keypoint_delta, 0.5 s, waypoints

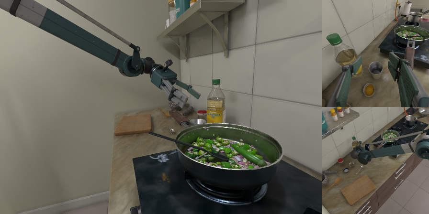R 118 136 693, 62 52 -59, -72 7 -69, 94. Camera 345, -2 24 97, 100 8 0

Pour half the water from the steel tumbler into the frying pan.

R499542507500501500501501500
